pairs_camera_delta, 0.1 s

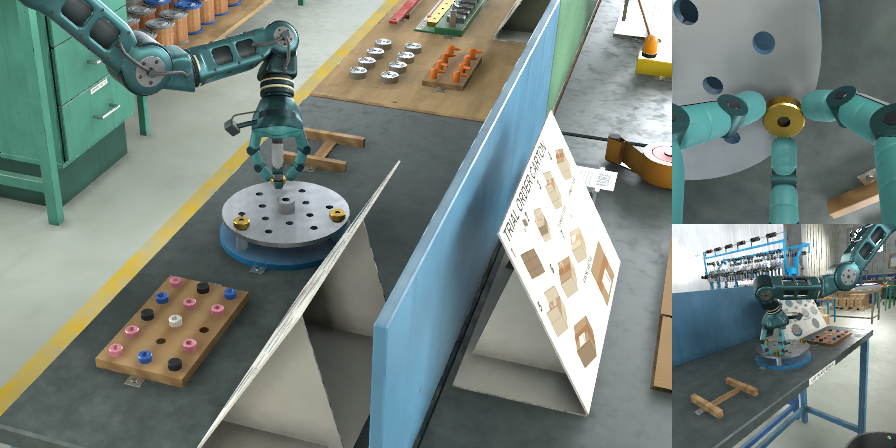R -105 -87 1879, -1 86 50, -4 -50 86, 29, tips 0 -22 150, 19 11 151, -20 12 151. Base. Camera 940, 1 -86 -50

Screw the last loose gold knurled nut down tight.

position x=+0 y=+0 z=+0 rotation rx=+0.0 ry=+0.0 rz=+0.1 grip=-1 thumb thumb_x=+0 thumb_y=+1 thumb_z=+0 index index_x=-1 index_y=-1 index_z=-1 middle middle_x=-1 middle_y=+0 middle_z=+0 | base forward=+0 left=+0 turn_left=+0.0
